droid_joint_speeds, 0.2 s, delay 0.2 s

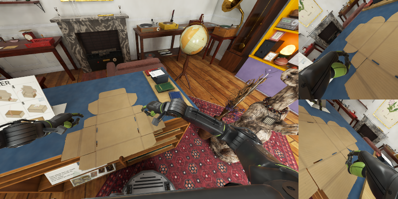R joints 40 35 -55 121 36 -68 30, 434 -37 891, 9 11 -99, 77 62 14, 0, tips 32 78 94, 29 109 122, 5 40 64, -10 38 59, -22 37 55. L joints -2 104 -30 129 29 -30 77, 386 376 901, 10 -2 -100, -100 2 -10, 0, tips 32 -78 94, 29 -109 121, 6 -41 64, -10 -38 59, -22 -37 55. Torso joints 419. Base. Head -4 47. Camera 101 -5 1393, 68 -5 -73, -7 -100 0

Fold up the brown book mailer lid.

[-0.18, 0.08, -0.08, 0.21, -0.06, 0.21, -0.11, 1.00, 0.000, 0.000, 0.000, -0.001, 0.005, 0.000, 0.000, 0.000, 0.000, 0.000, 0.000, 0.000, 0.000, 0.000, 0.000, 0.66, -1.17, 0.13, -0.23, 0.25, -0.99, -1.01, 1.00, 0.000, 0.000, 0.000, 0.000, 0.000, 0.000, 0.000, 0.000, 0.000, 0.000, 0.000, 0.000, 0.000, 0.000, 0.000, 0.002, 0.000, 0.000, 0.00, 0.00, 0.00]
